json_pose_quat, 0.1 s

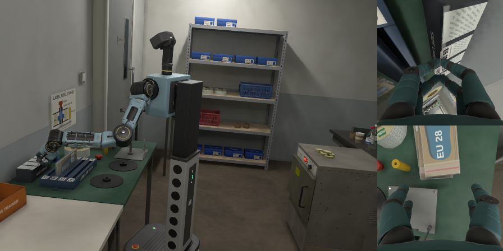R 389 -90 942, 29 26 -92, 40 -91 -14, 112, tips 19 -66 131, 19 66 131, -19 67 131, -19 -66 131. L 438 541 910, 64 -28 -71, 77 28 58, 0, tips 18 6 131, 19 -6 131, -19 -7 131, -19 5 131. Base. Camera -783 1649 1533, 36 -90 -25, -92 -39 8
{"right": {"position": [0.389, -0.090, 0.942], "rotation": [0.104, -0.961, -0.188, -0.172], "gripper": 0.112, "thumb": [0.019, -0.066, 0.131], "index": [0.019, 0.066, 0.131], "middle": [-0.019, 0.067, 0.131], "ring": [-0.019, -0.066, 0.131]}, "left": {"position": [0.438, 0.541, 0.910], "rotation": [0.364, 0.591, 0.712, 0.102], "gripper": 0.000, "thumb": [0.018, 0.006, 0.131], "index": [0.019, -0.006, 0.131], "middle": [-0.019, -0.007, 0.131], "ring": [-0.019, 0.005, 0.131]}, "base": [0.000, 0.000, 0.000]}

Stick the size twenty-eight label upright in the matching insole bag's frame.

{"right": {"index": [0.019, 0.067, 0.131], "ring": [-0.019, -0.067, 0.131]}, "left": {"position": [0.438, 0.542, 0.917], "thumb": [0.018, -0.004, 0.126], "index": [0.019, 0.010, 0.122], "middle": [-0.019, 0.008, 0.123], "ring": [-0.019, -0.011, 0.122]}, "base": [0.000, 0.000, -0.001]}
